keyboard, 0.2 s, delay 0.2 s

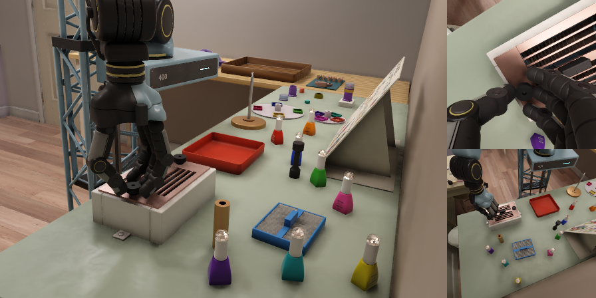R -144 313 626, 1 100 0, 82 -1 57, 22, tips 0 -20 176, 30 15 177, 0 26 179, -30 14 177. Camera 407, 2 36 93, 100 -6 0

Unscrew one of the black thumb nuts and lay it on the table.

> d1 q22 j1 x15 thumb 0 -2 0 middle 0 1 0 ring 0 1 0
